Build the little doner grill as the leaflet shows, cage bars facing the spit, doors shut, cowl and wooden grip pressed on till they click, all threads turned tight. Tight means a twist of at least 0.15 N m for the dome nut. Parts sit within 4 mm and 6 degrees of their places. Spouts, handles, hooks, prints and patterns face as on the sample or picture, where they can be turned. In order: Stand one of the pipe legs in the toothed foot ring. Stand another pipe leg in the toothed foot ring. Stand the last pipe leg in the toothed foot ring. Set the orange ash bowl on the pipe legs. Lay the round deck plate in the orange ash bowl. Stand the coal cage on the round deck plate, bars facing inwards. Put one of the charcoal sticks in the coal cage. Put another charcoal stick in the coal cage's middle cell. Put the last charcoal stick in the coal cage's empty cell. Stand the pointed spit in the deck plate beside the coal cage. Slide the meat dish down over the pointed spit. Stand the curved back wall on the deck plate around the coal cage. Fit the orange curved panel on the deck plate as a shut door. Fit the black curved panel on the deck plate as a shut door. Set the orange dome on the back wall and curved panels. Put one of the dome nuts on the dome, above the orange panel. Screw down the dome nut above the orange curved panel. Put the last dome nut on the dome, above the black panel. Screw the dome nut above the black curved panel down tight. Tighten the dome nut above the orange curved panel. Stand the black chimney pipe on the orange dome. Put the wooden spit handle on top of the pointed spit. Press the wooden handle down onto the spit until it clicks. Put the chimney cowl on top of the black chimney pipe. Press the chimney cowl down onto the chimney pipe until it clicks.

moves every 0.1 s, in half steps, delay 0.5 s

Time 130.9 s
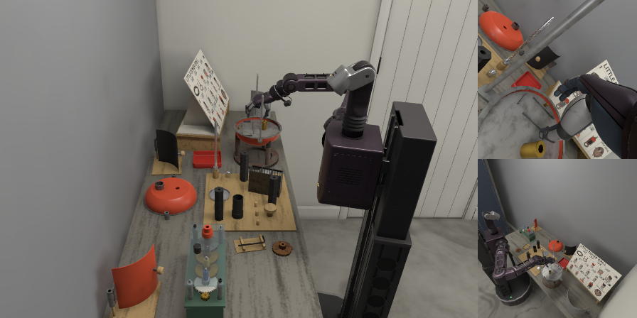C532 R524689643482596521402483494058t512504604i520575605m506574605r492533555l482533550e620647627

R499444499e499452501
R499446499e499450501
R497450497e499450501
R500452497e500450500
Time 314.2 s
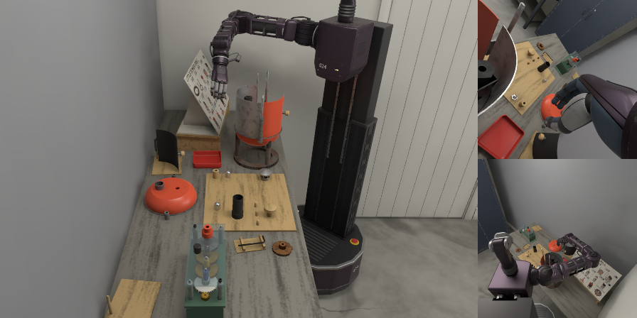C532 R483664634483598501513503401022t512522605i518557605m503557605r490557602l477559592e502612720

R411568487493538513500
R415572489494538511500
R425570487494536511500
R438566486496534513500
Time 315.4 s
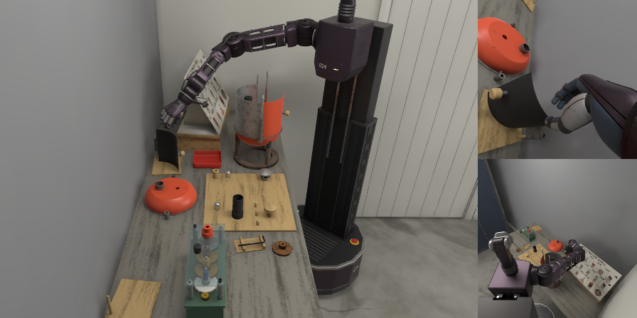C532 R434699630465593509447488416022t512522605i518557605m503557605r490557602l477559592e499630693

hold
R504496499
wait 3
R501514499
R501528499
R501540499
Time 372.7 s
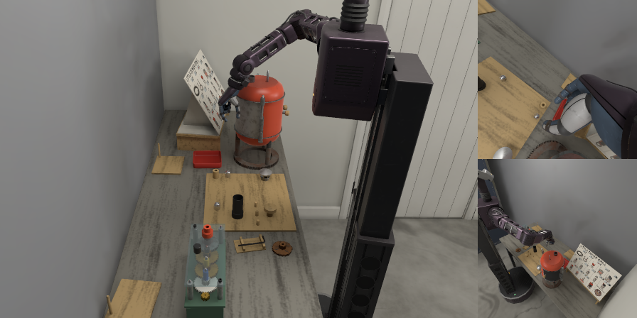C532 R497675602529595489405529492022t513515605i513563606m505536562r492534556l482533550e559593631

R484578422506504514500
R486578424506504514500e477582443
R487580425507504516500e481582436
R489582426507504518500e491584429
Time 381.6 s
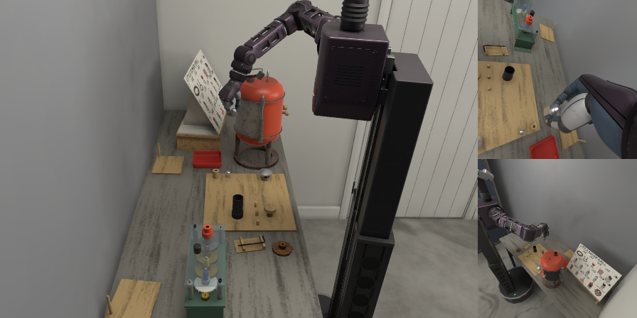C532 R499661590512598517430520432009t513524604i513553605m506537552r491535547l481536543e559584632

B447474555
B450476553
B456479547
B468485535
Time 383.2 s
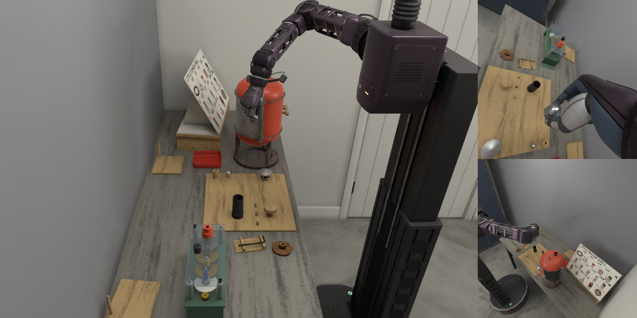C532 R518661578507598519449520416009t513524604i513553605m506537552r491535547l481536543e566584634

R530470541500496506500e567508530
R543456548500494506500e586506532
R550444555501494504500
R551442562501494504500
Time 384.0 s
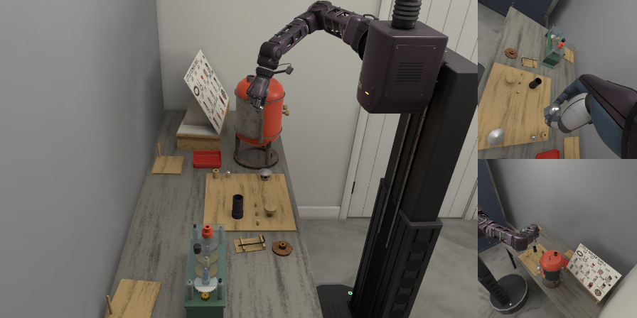C532 R524654587503598519451518415009t513524604i513553605m506537552r491535547l481536543e578585639

R476516586482494499500
R469528568482494499500
R476528541484496499500
R486522520490496499500
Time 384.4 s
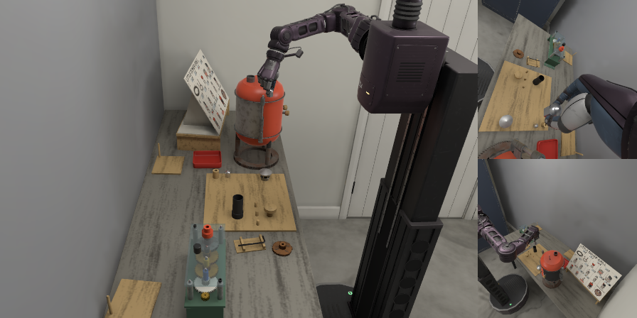C532 R532645603500599516454514412009t513524604i513553605m506537552r491535547l481536543e599588643

R496512504
hold
hold
R501498499500500500500
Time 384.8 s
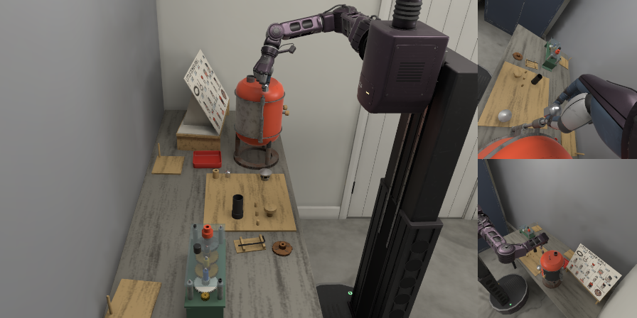C532 R528648619500600503458502409009t513524604i513553605m506537552r491535547l481536543e600589643

hold
hold
R501502496
R501506496
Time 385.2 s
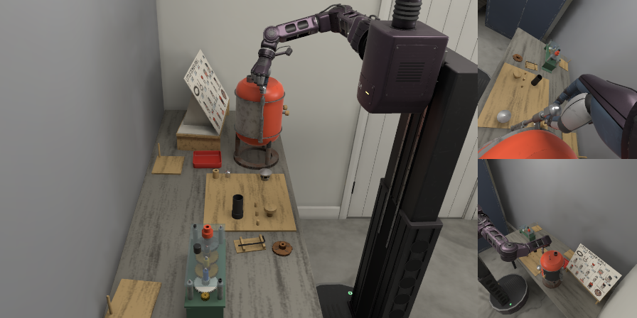C532 R527651621501600499459500409009t513524604i513553605m506537552r491535547l481536543e597588643

R501508496499500499500
R500510497
R500510497
R500510497
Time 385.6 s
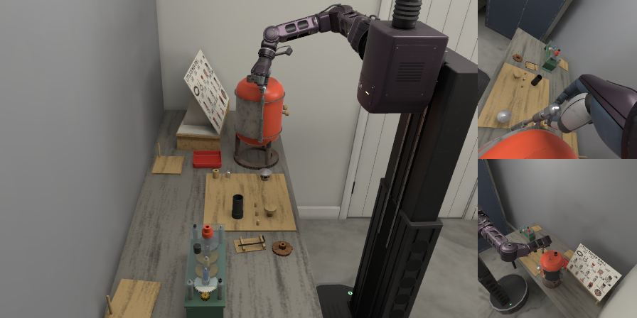C532 R527651621501600499459499409009t513524604i513553605m506537552r491535547l481536543e597588643

R501510496
R501510496
R500506497
hold
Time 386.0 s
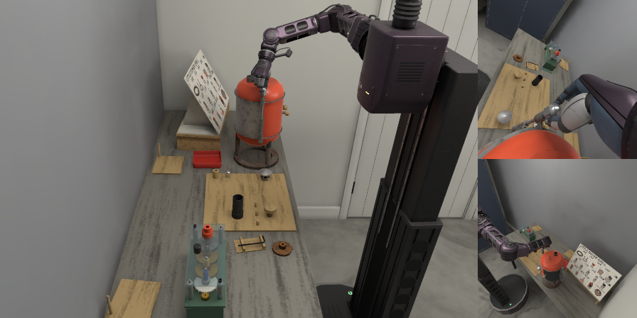C532 R527653621501600499459499409009t513524604i513553605m506537552r491535547l481536543e596588643

R500498497
hold
hold
hold
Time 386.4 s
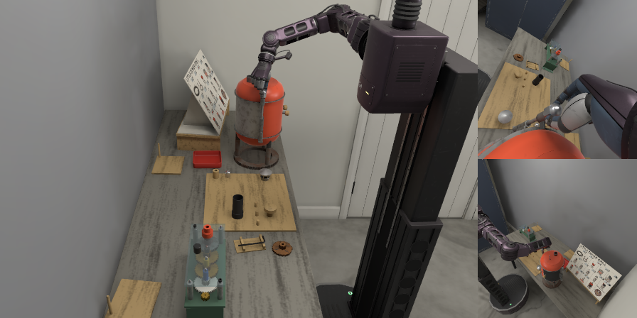C532 R527655620501600498459499409009t513524604i513552605m506537552r491535547l481536543e595588642

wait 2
R501500499499508501500
R501500499499518501500
R501500499500528500500
R500500497500534500500
R499500499500538500500
R499500499500540500500
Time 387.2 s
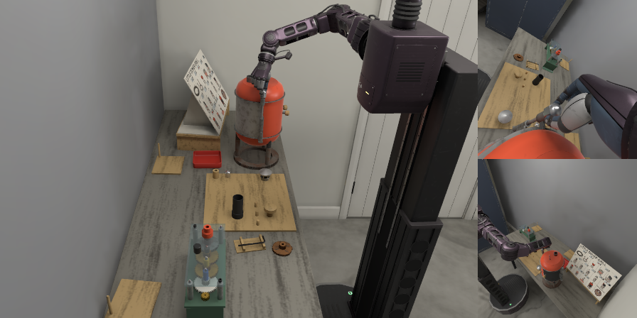C532 R527654620501600498459499409009t513524604i513552605m506537552r491535547l481536543e595588642

R499500499500540500500
R500500497500540500500
R500500497500540500500
R499500499500540500500
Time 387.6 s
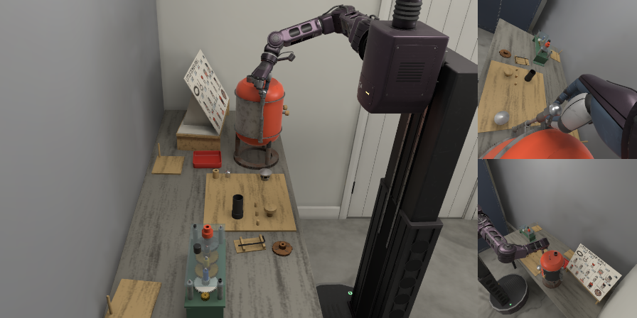C532 R527655620500600498441498419009t513524604i513553605m506537552r491535547l481536543e600589643

R499500499500540500500
R499500499500540500500
R500500497500540500500e516500499
R500500497500540500500
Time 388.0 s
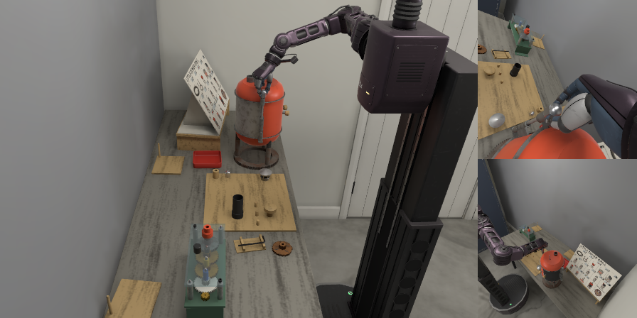C532 R527655620500600498421499438009t513524604i513553605m506537552r491535547l481536543e605589643

R499500499500540500500
R499500499500538500500
R499500499500532500500
R499500499500526500500
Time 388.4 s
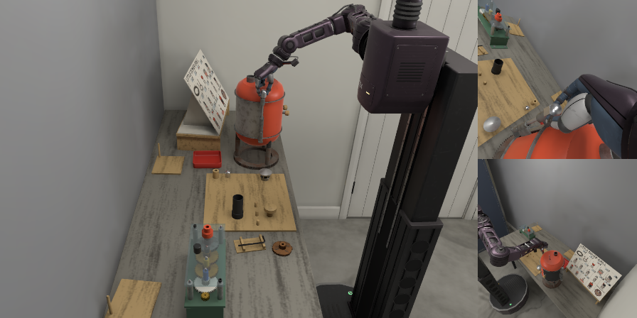C532 R527655621499600498407499462009t513524604i513553605m506537552r491535547l481536543e609588643

hold
R499500499500506500500
hold
hold
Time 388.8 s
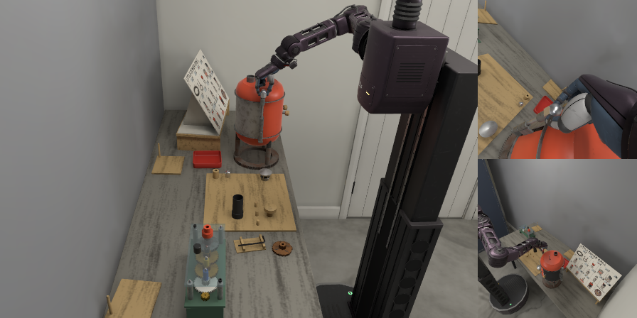C532 R527655621499600498401499488009t513524604i513553605m506537552r491535547l481536543e611588642

Rt501512497i502489497r500501500
Rt500504499i500496499
Rt500499500i500501500r500499500
Rt500497500i500503500r500499500
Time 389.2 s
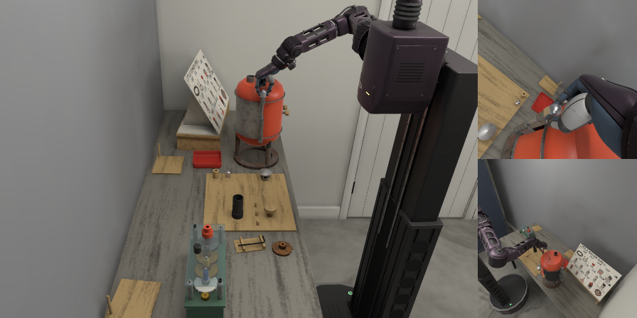C532 R527655621499600498400498497009t513524604i513553605m506537552r491535547l481536543e611589642

Rt500495500i500505500
Rt500487500i500514500m500499504r500500503l500499503
Rt500490500i500512500m500498506r500499503l501498504
Rt500494500m500499506r500499506l501497504
Rm500500505l500499503
Rm500501504r500500502l500500503
Rr500500502
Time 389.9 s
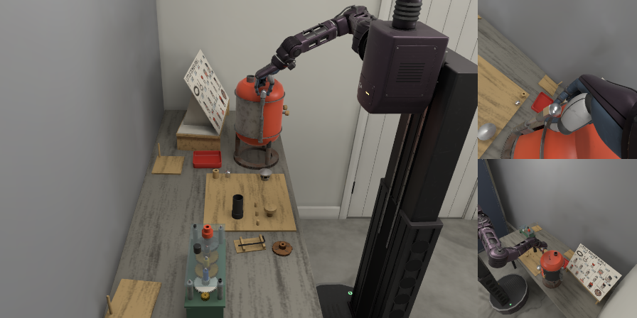C532 R527655621499600498400499497016t513519605i513557606m506537553r491535547l482536543e611589642

hold
Rr500500502
Rl500500501
hold
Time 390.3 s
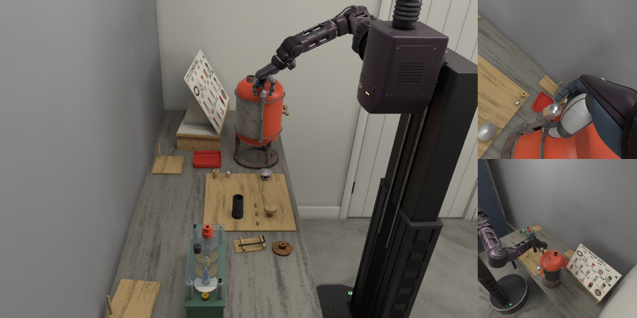C532 R527655621499600498400499497029t513511605i513568605m506536560r491534553l482533548e611589642

hold
hold
hold
R499500496
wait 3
R501500499500500506500
R504502499500500511500
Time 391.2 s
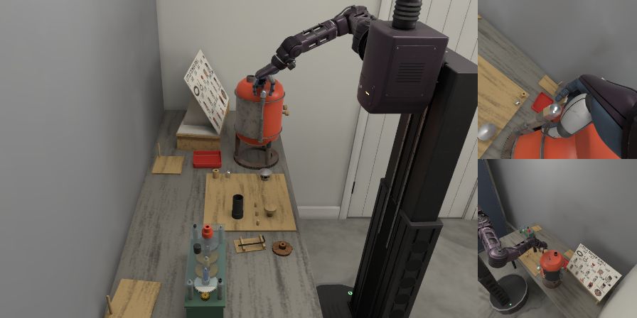C532 R527655621499600498400499497029t513511605i513568605m505537562r491534555l482533550e611589642

R506504500501500518500e531516494
R507504499501500524500
R506506500500500528500
R508506500500500528500
R507506501501500527500
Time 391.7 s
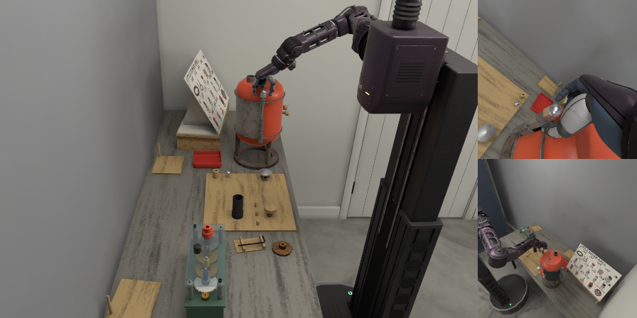C532 R527655621496600498400496497029t513511605i513568605m505537562r491534555l482533550e611589642

R508506503500500523500
R513504507500500514500
R516502513500500506500
R510500510
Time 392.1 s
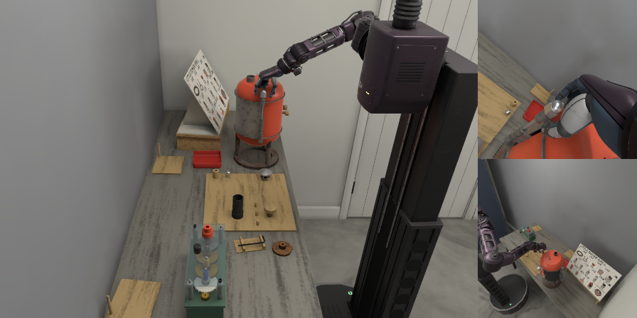C532 R528656621479598499402479497029t513511605i513568605m505537562r491534555l482533550e618593641

hold
R499500499500500500500
hold
hold
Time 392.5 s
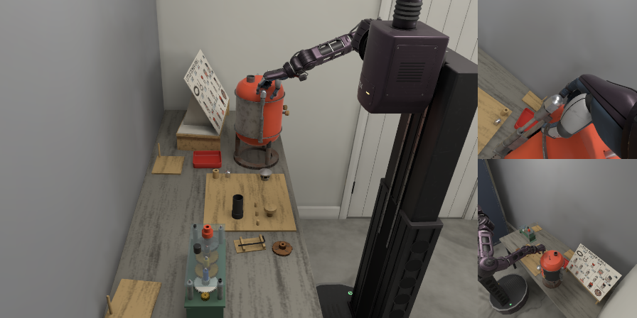C532 R530657623466594499406466497029t513511605i513568605m505537562r491534555l482533550e627600637

R503500494
R507500493
R511500494
R514500497
R516498499
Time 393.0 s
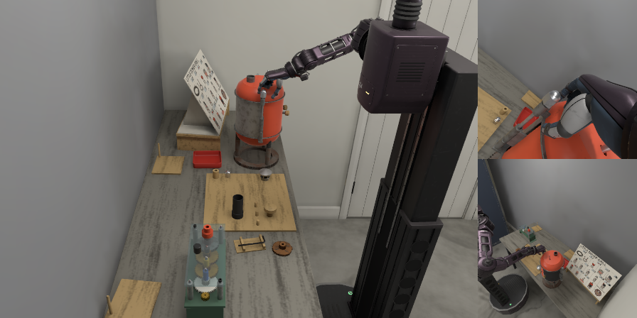C532 R531657624466594499406466497029t513511605i513568605m505537562r491534555l482533550e628599637

R520498497i500497500
R523500491i501495500
R523500483
R515500476i502493500
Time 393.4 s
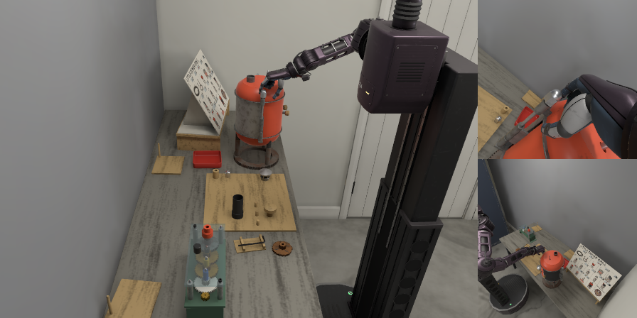C532 R532657624466594499406466497030t513511605i512570605m505537562r491534555l482533550e630599636

R506498469i503495500
R493498467
R483500472
R477502483i500503500
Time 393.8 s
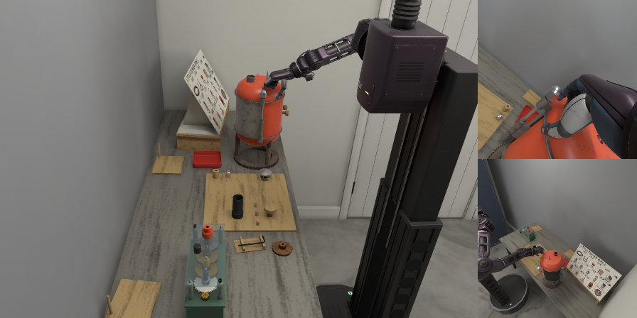C532 R536657624466594499406466497030t513511605i511571605m505537562r491534555l482533550e633598635

R477502494i499505500
R476500504i499507501
R476500513i498508501
R482500521i498508500
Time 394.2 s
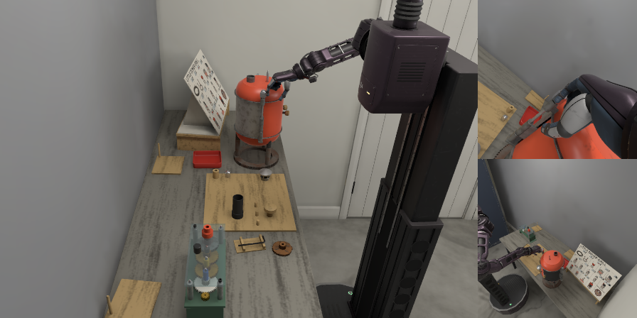C532 R537656619466594499406466497027t513511605i514563605m506537562r491534555l482533550e635600634

R490500527i497507500
R503502528
R513500521i498499500
R520498511i499497500
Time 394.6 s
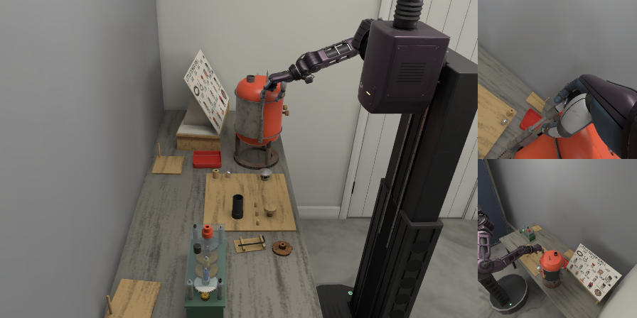C532 R533657617466594499406466496027t513511605i514563605m506537562r491534555l482533550e632602635

R523498500i500496500
R521500490i501495500
R517500483i502495500
R511500477
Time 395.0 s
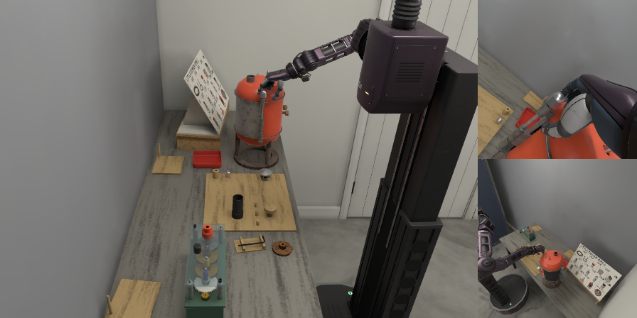C532 R532657623466594499406466497031t513511605i512573606m506537562r491534555l482533550e630600636

R504500470i502496500
R494500466i502498500
R484500470i502501500
R476500482i502503500
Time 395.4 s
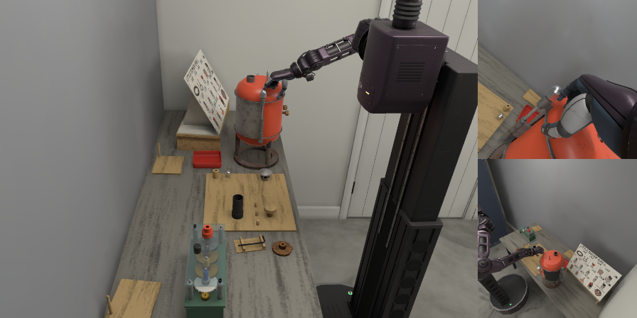C532 R536657624466594499406466497030t513511605i510571605m506537562r491534555l482533550e633598635

R473502493i501504500
R476500504i500505500
R479500513i499507501
R484500518
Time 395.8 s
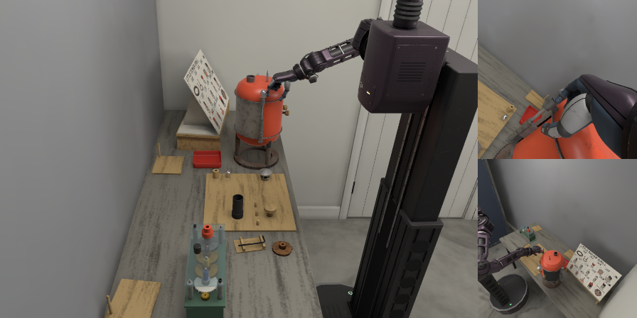C532 R538657619466594499406466497027t513511605i513563605m506537562r491534555l482533550e636601634

R490500524i497506500
R501502527
R511502523
R520500514i498496500
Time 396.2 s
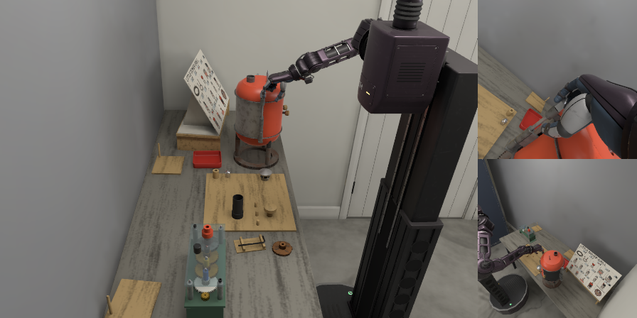C532 R533657618466594499406466496027t513511605i515564605m506537562r491534555l482533550e632602635

R524498504i499494500
R523498491i500494500
R518500482i501493500
R513500476
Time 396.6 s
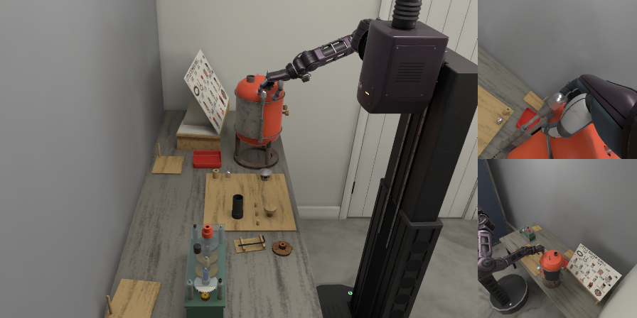C532 R532657622466594499406466496032t513511605i513574605m506537562r491534555l482533550e630600636

R506500469i502495500
R493498467
R484500473i502501501
R476500485i501503501
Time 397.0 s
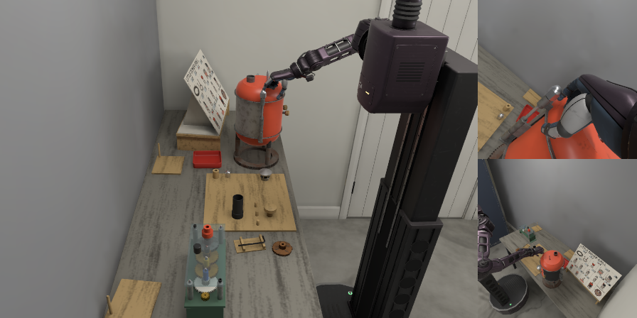C532 R536657624466594499406466497030t513511605i511571605m506537562r491534555l482533550e633598635

R476502493i500504501
R476500504i499507500
R477502511i499508500
R483500520i498509500
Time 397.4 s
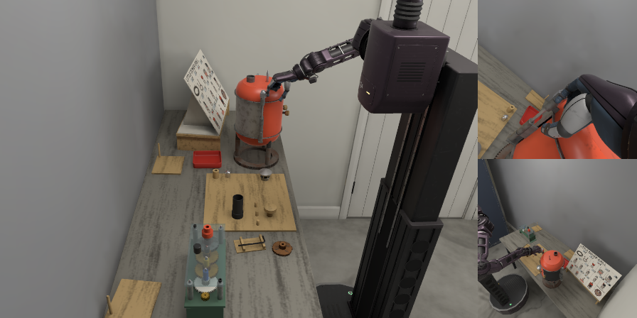C532 R537657619466594499406466497027t513511605i513563605m506537562r491534555l482533550e635601634

R490500527i498508500
R501502530i497504500
R511500523i497499500
R520500511i498497500
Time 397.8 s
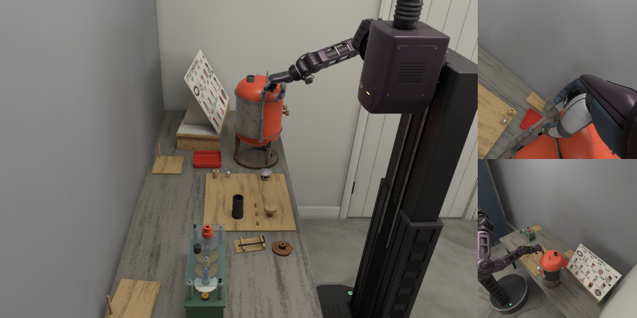C532 R534657618466594499406466496026t513511605i515562605m506537562r491534555l482533550e632602635

R523498500i500496500
R523500491i501495500
R518500484i502493500
R513500476i502493500
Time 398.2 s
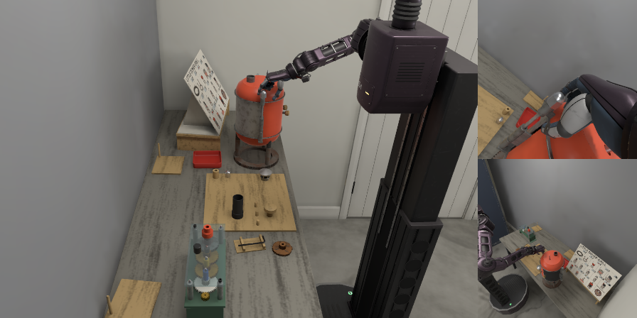C532 R532658623466594499406466497032t513511605i512573605m506537562r491534555l482533550e629600636

R506498469i502494500e510520490
R494498466i502497500
R486500472i502500500
R486502483i501502500
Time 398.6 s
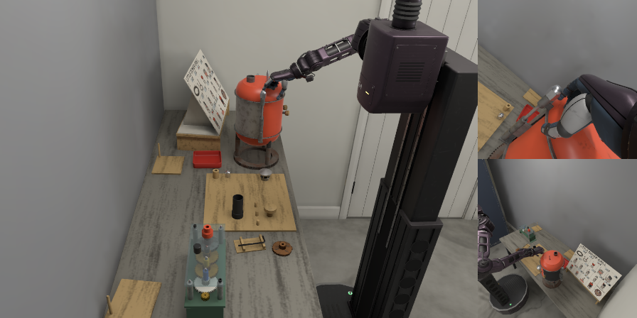C532 R536658624466594499406466497031t513511605i510572605m506537562r491534555l482533550e633598635

Ri500503500
Ri500505501
Ri499506501
Ri499506501
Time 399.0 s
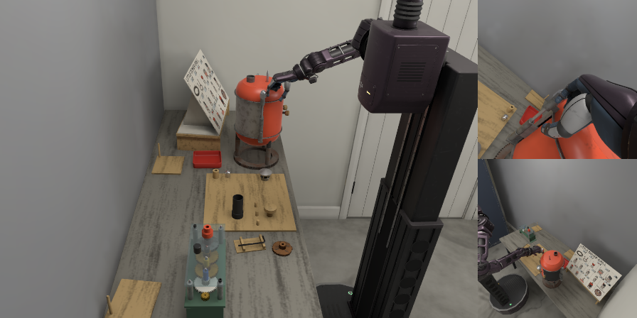C532 R538657619466594499406466497027t513511605i513564605m506537562r491534555l482533550e636602633

R490500499i499506500
R480500497i499507500
R476500501i498508500
R475500509i498509500
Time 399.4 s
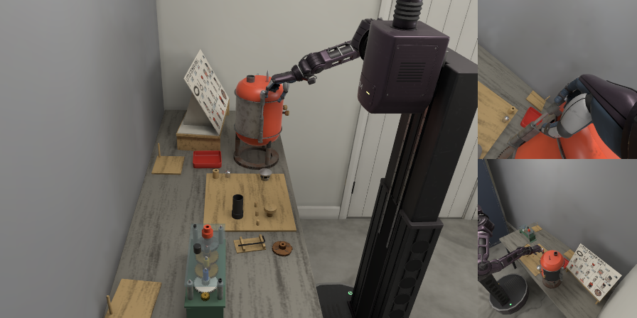C532 R537658618466594499406466497027t513511605i514564605m506537562r491534555l482533550e635603633

R480500517
R487500524i497505499
R493500527
R493500524i498498499
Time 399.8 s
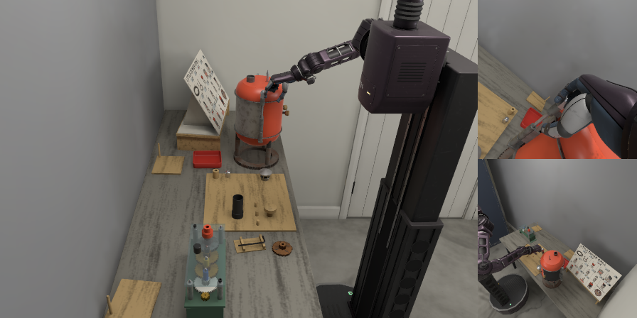C532 R535657617466594499406466496027t513511605i514564606m506537562r491534555l482533550e634603634

R493498516i501496500
R494500506i502496501
Ri501496501
hold
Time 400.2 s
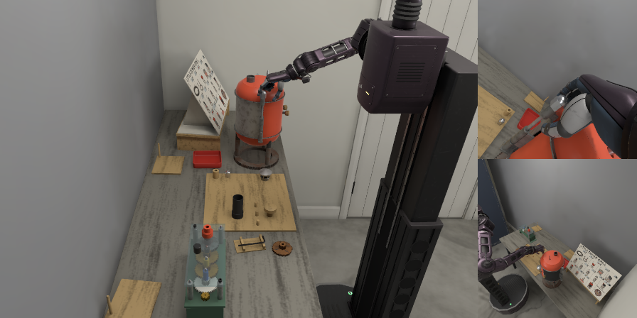C532 R532658621466594499406466496032t513511605i512574605m506537562r491534555l482533550e630602636

Ri500499500
hold
R503500494
R506500492
